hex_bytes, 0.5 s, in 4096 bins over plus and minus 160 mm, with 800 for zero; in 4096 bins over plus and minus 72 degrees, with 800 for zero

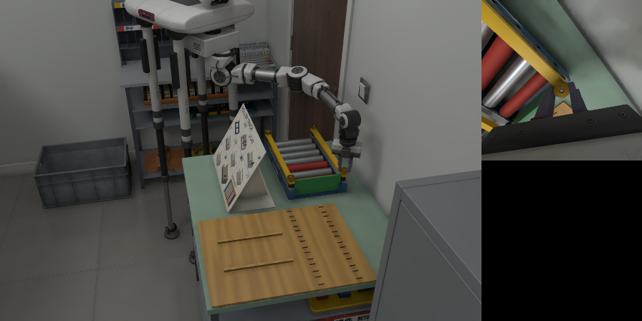R 401 1058 1574, 0 100 0, 95 0 -32, 27. Base. Camera 1169, -1 54 84, 100 2 0

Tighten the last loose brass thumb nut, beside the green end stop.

7F58017FF7FA7FDC12D85800800800
